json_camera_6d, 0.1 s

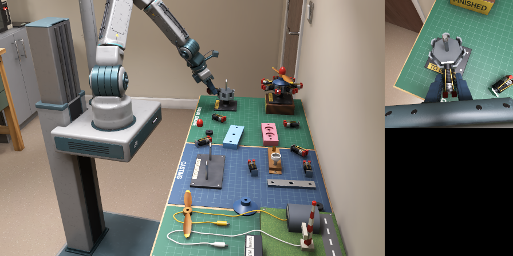R 91 -166 1692, 47 70 53, 31 43 -85, 25. Base. Camera 1530, -1 -89 -47
{"arm": {"position": [0.091, -0.166, 1.692], "rotation": [0.826, -0.564, 0.015, 0.309, 0.431, -0.848], "gripper": 0.025}, "base": [0.000, 0.000, 0.000]}

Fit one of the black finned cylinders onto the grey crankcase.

{"arm": {"position": [0.091, -0.162, 1.694], "rotation": [0.826, -0.564, 0.014, 0.309, 0.431, -0.848], "gripper": 0.000}, "base": [0.000, 0.000, 0.000]}
